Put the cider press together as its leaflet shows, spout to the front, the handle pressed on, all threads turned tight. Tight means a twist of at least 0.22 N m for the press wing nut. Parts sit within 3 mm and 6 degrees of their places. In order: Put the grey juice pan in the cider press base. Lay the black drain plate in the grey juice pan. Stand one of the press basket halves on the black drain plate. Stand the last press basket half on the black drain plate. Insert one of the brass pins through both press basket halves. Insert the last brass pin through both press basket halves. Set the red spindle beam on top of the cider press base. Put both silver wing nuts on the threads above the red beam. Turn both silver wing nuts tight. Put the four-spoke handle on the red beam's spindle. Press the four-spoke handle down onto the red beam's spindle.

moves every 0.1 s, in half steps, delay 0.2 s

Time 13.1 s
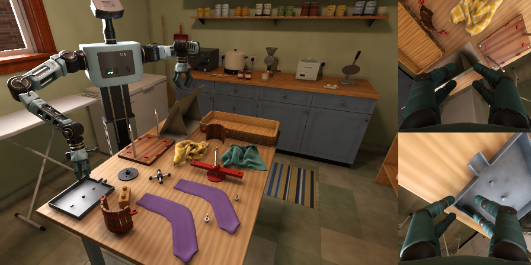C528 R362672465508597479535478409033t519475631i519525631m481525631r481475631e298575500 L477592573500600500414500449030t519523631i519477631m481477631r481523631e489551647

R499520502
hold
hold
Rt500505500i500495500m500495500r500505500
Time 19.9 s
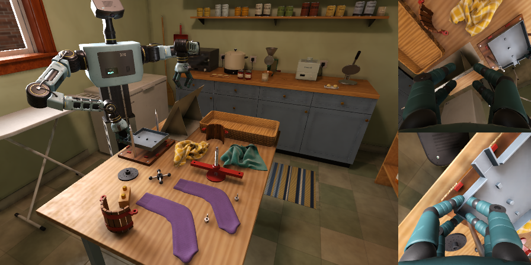C528 R396660530523597508590476536000t520493628i519508630m481509630r481492630e317581496 L477592573500600500414500449030t519523631i519477631m481477631r481523631e489551647

R497498501i502455451m502454449r502546452
Ri502455450m502454448r502546451
Ri502455450m502454448r502546451
Ri502455450m502454448r502546451
Ri502455450m502454448r502546451
Ri502455450m502454448r502546451
Ri502455450m502454448r502546451
Rt496527483i502455450m502454448r502546452
R497500501i502455450m502454448r502546452
R496506498i502455451m502454448r502546452
R496514498502500494500i502455450m502454448r502546452
R496522498i502455450m502454448r502546452
R496528498i502455450m502454448r502546452
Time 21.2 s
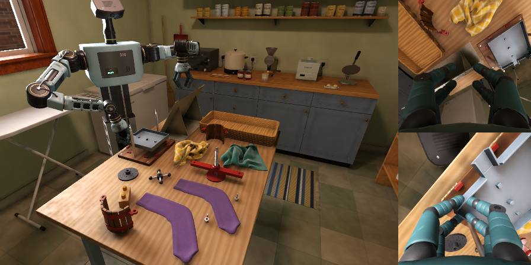C528 R396661530523597508590476535000t520492628i519508630m481509630r481492630e317581497 L477592573500600500414500449030t519523631i519477631m481477631r481523631e489551647

R497532497502500494500i502455450m502454448r502546452
R497530497i502455450m502454448r502546452
R498526499i502455450m502454448r502546452
R498522499i502455450m502454448r502546452
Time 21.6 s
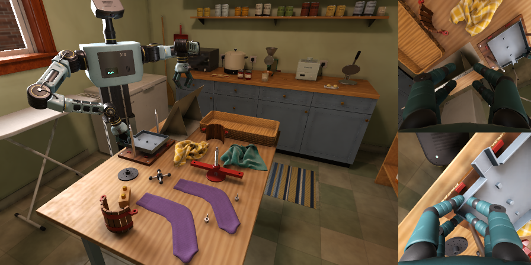C528 R396666529524597509590474535000t520492628i519508630m481509630r481492630e317583498 L477592573500600500414500449030t519523631i519477631m481477631r481523631e489551647

R497518501i502455450m502454448r502546452
R498514499i502455450m502454447r503546451
R499512502i502455450m502454447r503546451
R499510502i502455450m502454447r503546451
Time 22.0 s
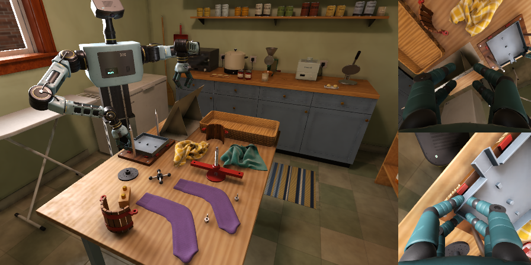C528 R396670529524597509590474535000t520492628i519508630m481509630r481492630e317585498 L477592573500600500414500449030t519523631i519477631m481477631r481523631e489551647

R497510501i503455450m502454447r503546451
Ri503455450m502454447r503546451
Ri503455450m502454447r503546452
Ri503455450m502454447r503545452
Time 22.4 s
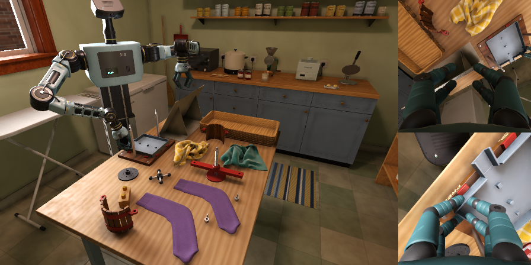C528 R396671529525597509590474535000t520493628i519508630m481509630r481492630e318585498 L477592573500600500414500449030t519523631i519477631m481477631r481523631e489551647

Ri503455450m502454447r503545452
Rt495527483i503455450m502454447r503545452
Ri503455450m502454447r503545452
Ri503455450m503454447r503545452
R497508501t498515492i502470479m502469478r502529480
Rt500501500i500501500m500501500r500501500
Rt500498500i500502500m500502500r500498500
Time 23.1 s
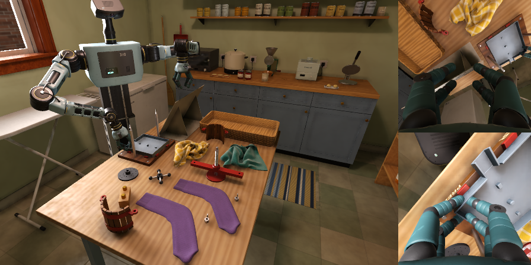C528 R396671529525597508590474536000t520492628i519508630m481509630r481492630e318586499 L477592573500600500414500449030t519523631i519477631m481477631r481523631e489551647

R497508501t500496500i500503500m500503500r500495501
Rt499491501i500507500m500506500r500490502
Rt499489502i500508500m500507499r500487503
Rt499490502i500507500m500506499r500485504
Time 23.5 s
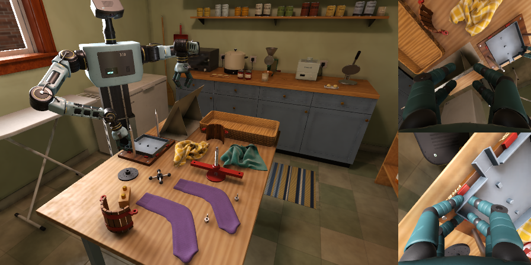C528 R396671529526596509590473535007t520489629i519512631m481514631r481492628e317586499 L477592573500600500414500449030t519523631i519477631m481477631r481523631e489551647

Rt499497501i500503500m500503499r500483504 L497498501
Rt499500501m500501500r500481505
R496506500502500501500m500499500r500480505
Rr500492502
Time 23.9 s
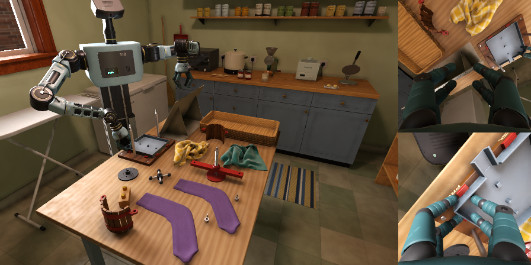C528 R396672529526596509589473535023t519481631i519519631m481520630r481482630e317586499 L477592573500600500414500449030t519523631i519477631m481477631r481523631e489551647

Rt500505498i500491497m500492498r500508498
Rt500512495i500480492m500482493r500520493
Rt500515494i500477490m500478491r500525490
Rt500495502i500507502m500506502r500495502
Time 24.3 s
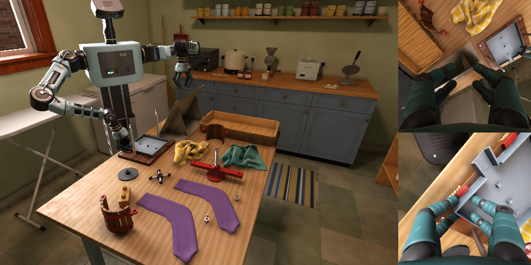C528 R396672529526596510590473535016t519483630i519515630m481516630r481482630e317586499 L477592573500600500414500449030t519523631i519477631m481477631r481523631e489551647

Rt500492504i500512504m500511504r500491504
Rt500491504i500514504m500512504r500489504
R497498501t500495502i500507502m500506502r500493502
R497498501t500495501i500501500m500501500
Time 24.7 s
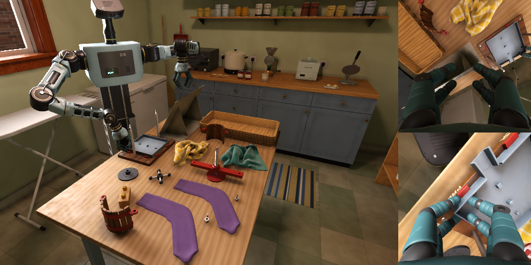C528 R396672529526596510589472535017t519483631i519517630m481517631r481484631e317586499 L477592573500600500414500449030t519523631i519477631m481477631r481523631e489551647

R496498500t500490500i500503499m500503499r500491500
Rt500490500r500491500
Rt500491500i500503500r500491500
Rt500493500
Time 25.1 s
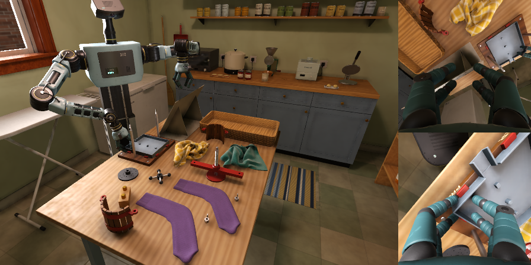C528 R396671529526596510589473535030t519476631i519522631m481522631r481477631e317586499 L477592573500600500414500449030t519523631i519477631m481477631r481523631e489551647

Rt500495500
Rt500505499i500492498m500492498r500508498
Rt500517495i500477492m500477492r500524492
Rt500530488i500462479m500462479r500540480
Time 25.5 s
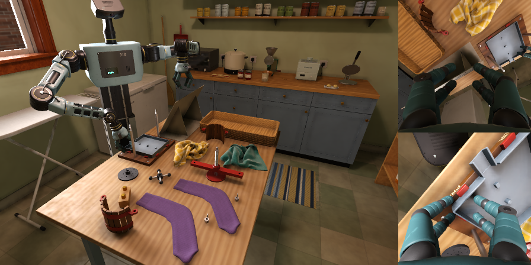C528 R396671529525596510590473535037t519471631i519524631m481524631r481474631e317586499 L477592573500600500414500449030t519523631i519477631m481477631r481523631e489551647

Rt500501501i500507502m500507502r500495502
Ri500517504m500516504r500484505
Rt499485506i500520506m500519505r500482506
Rt500493502i500511503m500511503r500489503
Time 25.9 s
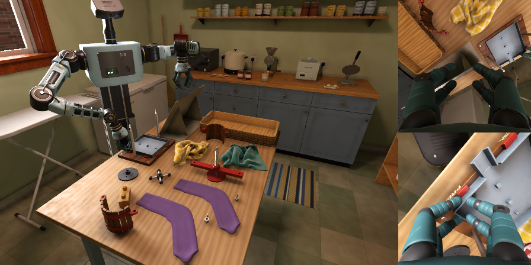C528 R396671529525596510590473535011t519485628i519512628m481512628r481487628e317586499 L477592573500600500414500449030t519523631i519477631m481477631r481523631e489551647

R497498501t500498500i500503500m500503500r500497500
R497498501t500499500i500498500m500498500r500499500
Rt500497500i500499499m500499499r500498500
Rr500498500
Rt500499500r500499500
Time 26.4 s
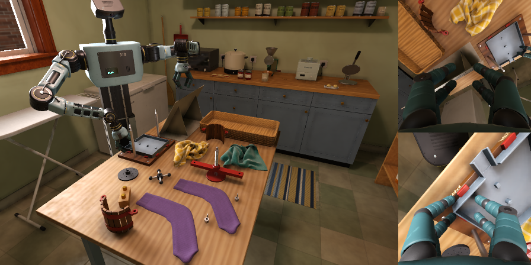C528 R396671529525596510590473535034t519475631i519525631m481525631r481475631e317586499 L477592573500600500414500449030t519523631i519477631m481477631r481523631e489551647

R497498501
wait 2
R498482499
R498464499
R497438501
R494422498500504500500
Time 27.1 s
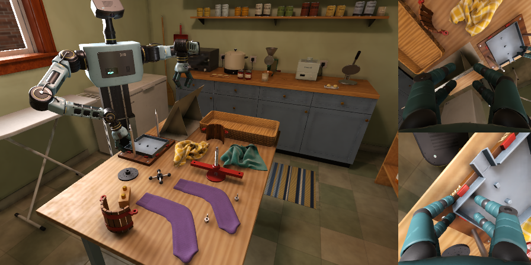C528 R396670529526596510589473535035t519474631i519525631m481525631r481474631e317585498 L477592573500600500414500449030t519523631i519477631m481477631r481523631e489551647

R486410481498518504500
R477412458499532508500e466452488
R463434424498546510500e456450492
R453462396499556513500
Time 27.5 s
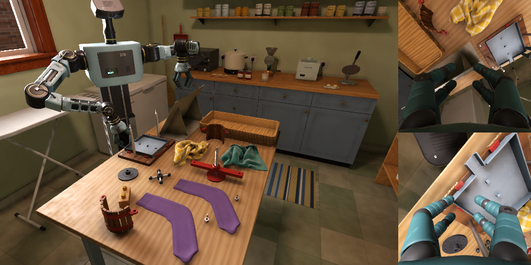C528 R394657527525596508592474529035t519474631i519525631m481525631r481474631e313579497 L477592573500600500414500449030t519523631i519477631m481477631r481523631e489551647

R451484375500564515500
R459496366502568516500
R485500361502572516500
R514502363504574517500
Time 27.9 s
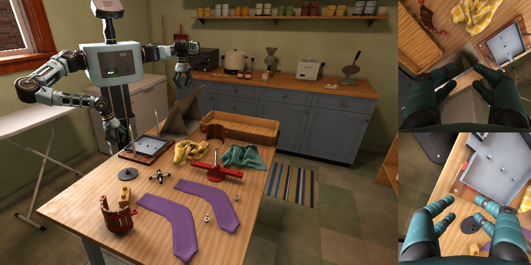C528 R388652510520598501598480499035t519474631i519525631m481525631r481474631e306573496 L477592573500600500414500449030t519523631i519477631m481477631r481523631e489551647

R550502371504572517500
R576502380504570517500
R596504391505568515500e629514487
R600510401505566513500
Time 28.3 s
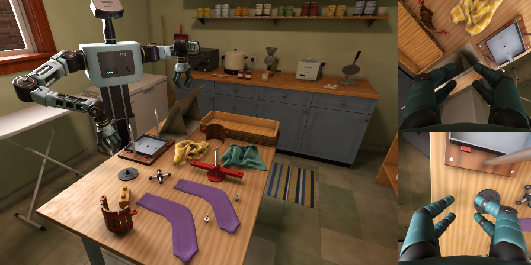C528 R390653492511599498594489467035t519474631i519525631m481525631r481474631e314574495 L477591573500600500414500449030t519523631i519477631m481477631r481523631e489551647

R580528428506560511500
R553546457505550509500
R525544482502534505500
R509530495
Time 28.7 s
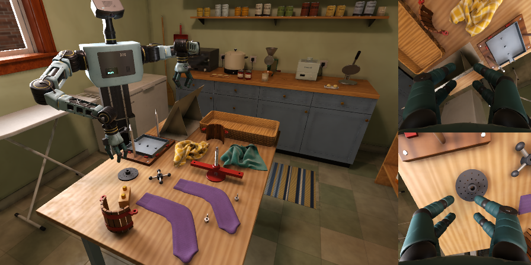C528 R404655477503600500578498437035t519474631i519525631m481525631r481474631e333577495 L477592573500600500414500449030t519523631i519477631m481477631r481523631e489551647

R503514499498508499500
hold
hold
hold
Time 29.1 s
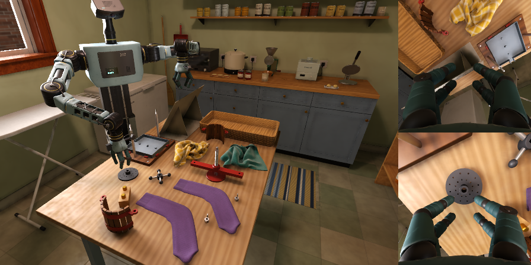C528 R406660475502600500570499429035t519474631i519525631m481525631r481474631e336579496 L477592573500600500414500449030t519523631i519477631m481477631r481523631e489551647

R497506503500510500500
R496514505500520500500
R492526508501534503500
R492534510501540503500
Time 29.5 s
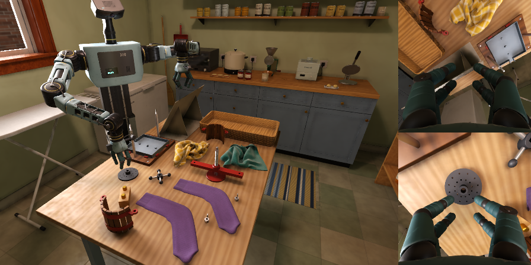C528 R406661475502600500567499426035t519474631i519525631m481525631r481474631e336580496 L477592573500600500414500449030t519523631i519477631m481477631r481523631e489551647

R492544508501540503500
R495550507499532502500
R496550505499522502500
R497546503
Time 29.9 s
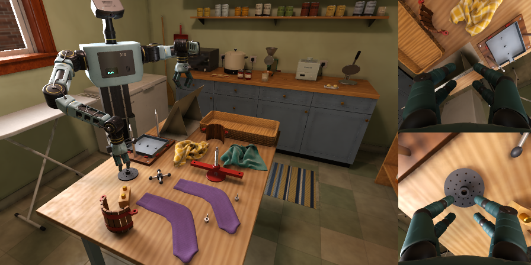C528 R406667476500600501551500414035t519474631i519525631m481525631r481474631e338583498 L477592573500600500414500449030t519523631i519477631m481477631r481523631e489551647

R497540503
R497532501
hold
R497510501
